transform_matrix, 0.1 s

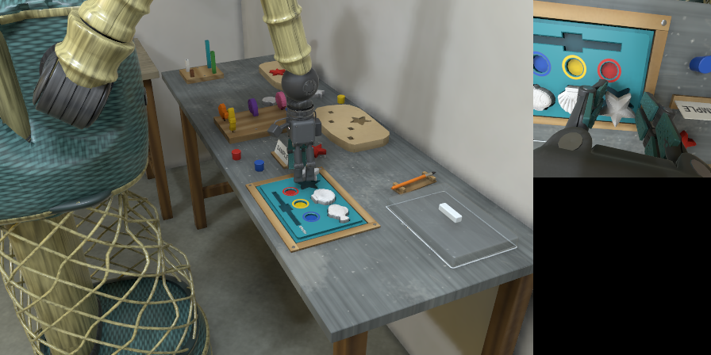R 562 -180 835, 1 0 -100, 4 100 0, 56. Base. Camera 262 -1276 1497, 16 84 -52, 98 -21 -4
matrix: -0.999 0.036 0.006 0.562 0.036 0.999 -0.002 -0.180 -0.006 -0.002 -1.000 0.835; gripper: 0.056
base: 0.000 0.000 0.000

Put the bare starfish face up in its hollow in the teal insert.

matrix: -0.999 0.036 0.006 0.562 0.036 0.999 -0.002 -0.182 -0.006 -0.002 -1.000 0.829; gripper: 0.052
